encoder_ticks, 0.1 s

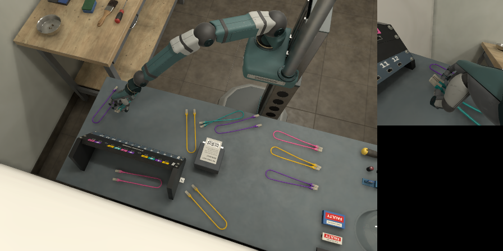R joints -36 72 51 9 47, 698 510 889, -1 54 -84, 100 1 0, 11, tips 18 29 107, 19 64 108, 6 45 63. Torso joints 667. Base. Camera 126 938 2090, 16 -35 -93, -95 -29 -5
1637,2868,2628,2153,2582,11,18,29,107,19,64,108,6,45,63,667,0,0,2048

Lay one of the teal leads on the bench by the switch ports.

1623,2947,2524,2174,2585,0,18,33,104,20,55,104,6,44,63,667,0,0,2048
